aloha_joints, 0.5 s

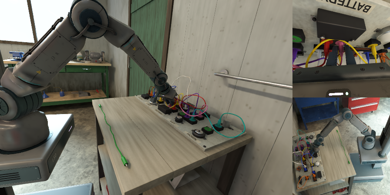R joints 17 40 34 96 -2 12 -30, 713 151 53, 54 38 -75, -58 81 0, 18. Torso joints 387. Base. Camera 386 -521 318, 24 92 -31, 97 -23 7
[0.297, 0.697, 0.595, 1.682, -0.039, 0.211, -0.525, 0.17, 0.387, 0.000, 0.000, 0.000]

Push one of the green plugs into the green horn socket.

[0.374, 0.630, 0.654, 1.741, -0.023, 0.233, -0.541, 0.17, 0.387, 0.000, 0.000, 0.000]
